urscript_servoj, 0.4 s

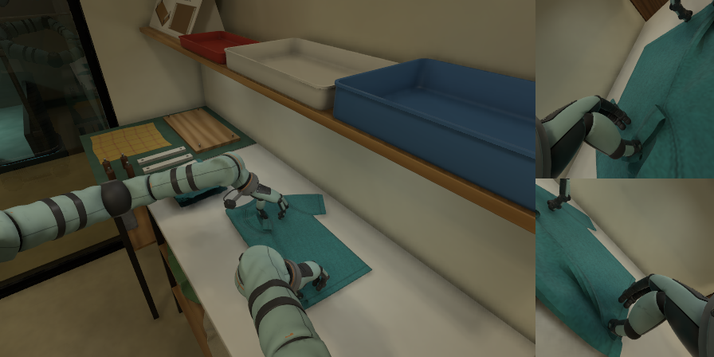R joints 112 43 -96 92 -155 77 -105, 679 -55 22, 18 0 -98, 98 -9 18, 29, tips 13 18 104, 18 60 106, 4 60 106. L joints 78 44 -36 67 81 -68 13, 757 187 21, 14 0 -99, -83 54 -11, 29, tips 13 -18 104, 18 -59 105, 3 -60 105. Torso joints 95. Base. Camera 373 -345 609, 47 67 -57, 82 -58 -1
servoj([1.9598, 0.7572, -1.6761, 1.6110, -2.7089, 1.3474, -1.8367]) # right
rq_move(162) # right
set_thumb([0.013, 0.018, 0.104]) # right
set_index([0.018, 0.060, 0.106]) # right
set_middle([0.004, 0.060, 0.106]) # right
servoj([1.3651, 0.7727, -0.6252, 1.1668, 1.4093, -1.1926, 0.2251]) # left
rq_move(164) # left
set_thumb([0.013, -0.018, 0.104]) # left
set_index([0.018, -0.059, 0.105]) # left
set_middle([0.003, -0.060, 0.105]) # left
set_torso([0.095])
set_base([0.000, 0.000, 0.0000])

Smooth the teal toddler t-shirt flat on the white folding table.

servoj([1.9608, 0.7588, -1.6741, 1.6043, -2.7031, 1.3423, -1.8430]) # right
rq_move(166) # right
set_thumb([0.013, 0.019, 0.105]) # right
set_index([0.018, 0.060, 0.105]) # right
servoj([1.3735, 0.7671, -0.6253, 1.1551, 1.4104, -1.1939, 0.2214]) # left
rq_move(168) # left
set_thumb([0.012, -0.020, 0.104]) # left
set_middle([0.003, -0.059, 0.106]) # left
